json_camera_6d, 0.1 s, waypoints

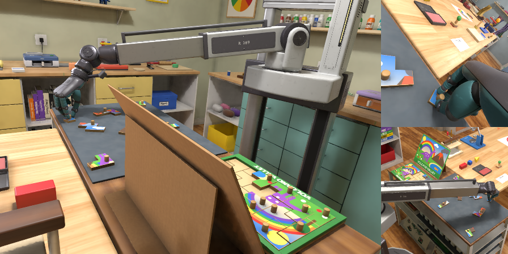R -440 -45 967, -8 94 34, -57 23 -78, 6, tips 15 37 123, 24 60 122, 6 56 123, -9 32 78, -18 32 70. Base. Camera 360, 9 -94 -34
{"arm": {"position": [-0.440, -0.045, 0.967], "rotation": [0.814, 0.259, -0.520, -0.575, 0.234, -0.784], "gripper": 0.006, "thumb": [0.015, 0.037, 0.123], "index": [0.024, 0.060, 0.122], "middle": [0.006, 0.056, 0.123], "ring": [-0.009, 0.032, 0.078], "little": [-0.018, 0.032, 0.070]}, "base": [0.000, 0.000, 0.000]}

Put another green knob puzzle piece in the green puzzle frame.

{"arm": {"position": [-0.440, -0.045, 0.967], "rotation": [0.814, 0.259, -0.520, -0.575, 0.234, -0.784], "gripper": 0.001, "thumb": [0.015, 0.042, 0.121], "index": [0.024, 0.061, 0.122], "middle": [0.006, 0.053, 0.122], "ring": [-0.009, 0.031, 0.075], "little": [-0.017, 0.032, 0.069]}, "base": [0.001, 0.000, 0.000]}
